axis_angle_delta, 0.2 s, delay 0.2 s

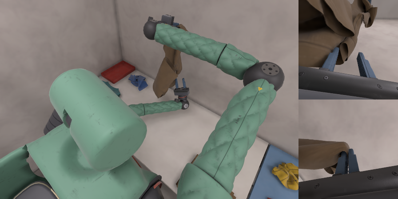R 812 266 745, 98 -1 -21, 21 0 98, 4. L 890 226 325, 15 42 89, 27 -89 37, 46. Base. Camera 19 -218 1124, 52 45 -73, 65 -76 0

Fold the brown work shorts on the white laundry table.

right position: 0.0 0.1 0.0; rotation: 0.31 -0.95 -0.02 0.3; gripper: 0.0
left position: 0.4 2.3 1.3; gripper: 5.2
base: 0.0 0.0 0.0
